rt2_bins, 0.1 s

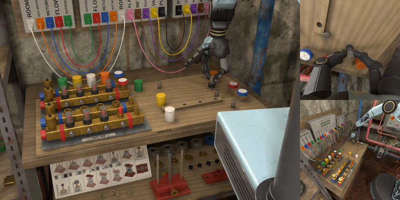R 872 38 68, 5 2 -100, 85 53 5, 15, tips 0 -19 175, 30 126 155, 0 19 177, -30 126 156. Camera -328 396 630, 88 -7 -48, -9 -100 -2

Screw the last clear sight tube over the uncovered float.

0 121 139 142 128 129 152 255 128 128 128 128 128 128 128 128 128 128 128 128
